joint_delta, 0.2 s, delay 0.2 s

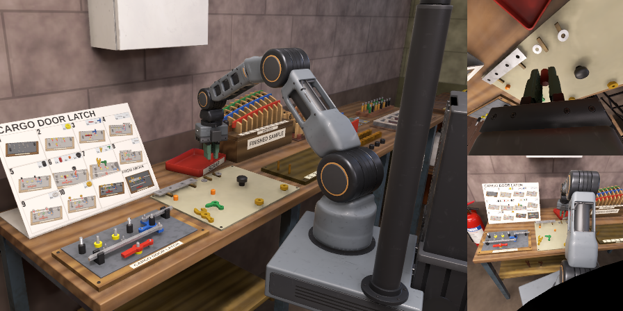R joints 26 41 79 0 60 14, 549 -238 99, 1 0 -100, -64 -77 0, 14. Torso joints 510. Base. Camera -83 941 562, 40 -86 -33, -90 -43 3

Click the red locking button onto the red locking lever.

R402414647501442546486 B500500500
